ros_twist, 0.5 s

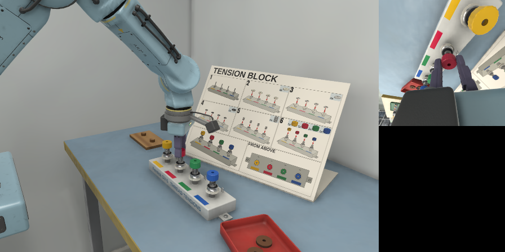R 538 -175 93, 0 1 -100, 75 66 0, 25. Camera 161 -805 427, 51 79 -34, 84 -54 0

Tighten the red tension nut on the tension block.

twist: {linear: {x: -0.004, y: 0.008, z: 0.000}, angular: {x: 0.00, y: 0.00, z: -0.64}}
gripper: {position: 0.000}
